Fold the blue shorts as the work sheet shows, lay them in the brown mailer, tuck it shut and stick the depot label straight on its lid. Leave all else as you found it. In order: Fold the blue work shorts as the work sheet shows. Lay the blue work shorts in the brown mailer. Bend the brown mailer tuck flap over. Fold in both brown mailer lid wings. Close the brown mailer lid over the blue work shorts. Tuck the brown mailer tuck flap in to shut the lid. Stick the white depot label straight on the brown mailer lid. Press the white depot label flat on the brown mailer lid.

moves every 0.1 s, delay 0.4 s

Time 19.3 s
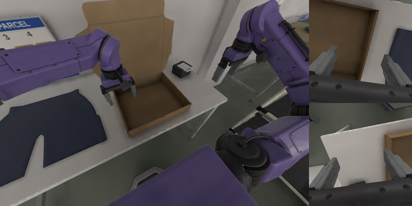C551 R581578352500600500410500456094e619564289 L464588327500600500410500456094e413531260 E473551

hold
E509499
E533495
E567489
E602483
E628479
E640478
E636479
E616482
E583487
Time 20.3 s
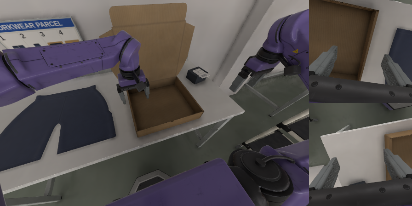C549 R603579333500600500403500474094e628565263 L484589331500600500403500474094e420531276 E485550

hold
hold
hold
hold
hold
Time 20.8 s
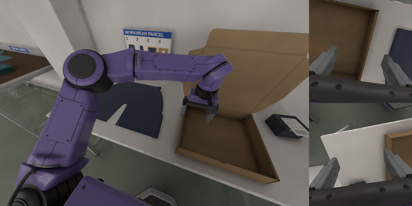C544 R643581249500600500407500537094e621567179 L546591319500600500407500537094e462533313 E522544

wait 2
L487499517505500497500
L474499533511500495500
L462498549516500492500
L456497555518500491500
L455497556519500491500
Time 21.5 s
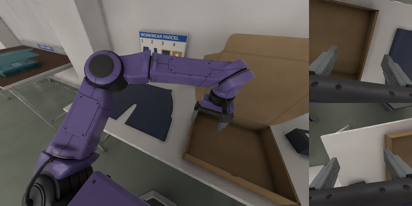C543 R644581238500600500410500544094e617567169 L553591315500600500410500544094e468533316 E526543

L455496556519500491500
L455496556519500492500
L455496557519500491500
L455496556519500491500
L455496557519500491500
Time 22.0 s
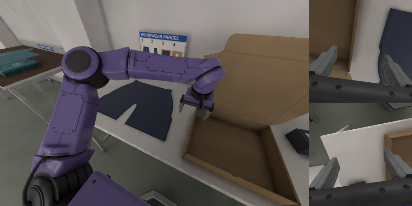C543 R644581238500600500410500544094e617567169 L539590333510597520410501544094e448532319 E526543

L458498558518500492500
L461499560517501492500
L463501561516502492500
L464502562515502492500
L464502562515502493500
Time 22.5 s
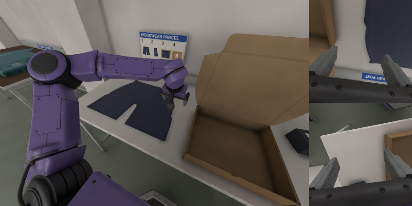C543 R644581238500600500410500544094e617567169 L523589354522588543410501544094e426536319 E526543

L464502563515502493500
L464502563515502493500
L464502563515503492500
L464502563515503492500
L464501562515503492500
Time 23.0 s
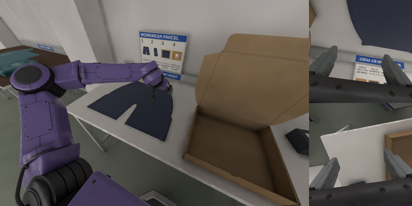C543 R644581238500600500410500544094e617567169 L510589375531576557412501547094e413543318 E526543

L464501562515502492500
L463501562515502492500
L463501562515502492500
L465501559514502492500
L473501545511501494500
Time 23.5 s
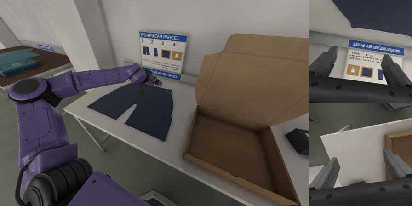C543 R644581238500600500410500544094e617567169 L496589401541559569414501550094e403555317 E526543

hold
L493499512
hold
hold
hold
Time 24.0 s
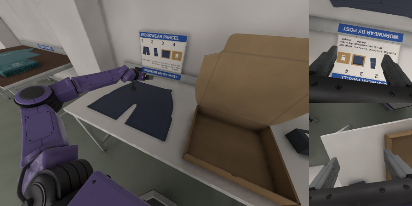C543 R644581238500600500410500544094e617567169 L485590421547544576415500553094e401560317 E526543

hold
Le502494500
Le505484499
Le508474497
Le511468496
Le514465496
